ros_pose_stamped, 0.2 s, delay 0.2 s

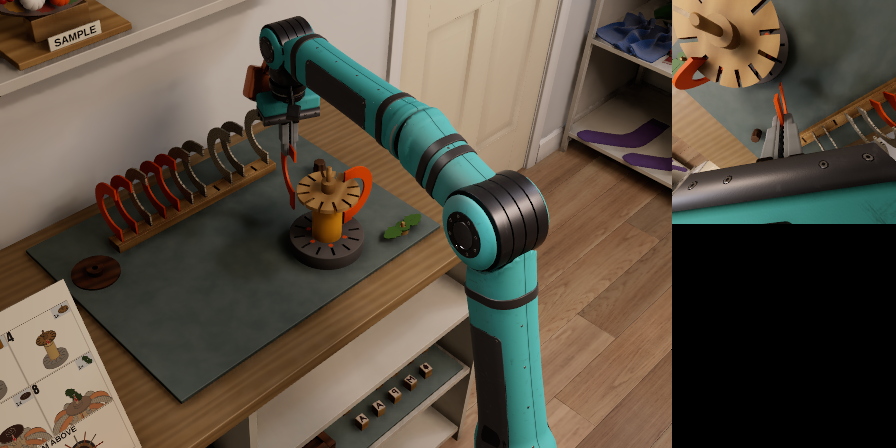R 782 -23 179, -2 1 -100, 25 97 1, 3. Base. Camera -365 741 1176, 60 -46 -65, -59 -81 3
pose: {position: {x: 0.7824, y: -0.0226, z: 0.1788}, orientation: {x: -0.125, y: -0.992, z: -0.004, w: 0.009}}
gripper: {position: 0.0032}
base: {forward: 0.0000, left: 0.0000, turn_left: 0.000}

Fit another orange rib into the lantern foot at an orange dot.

pose: {position: {x: 0.7400, y: -0.0603, z: 0.1757}, orientation: {x: -0.188, y: -0.982, z: -0.001, w: 0.010}}
gripper: {position: 0.0002}
base: {forward: -0.0001, left: 0.0000, turn_left: 0.000}
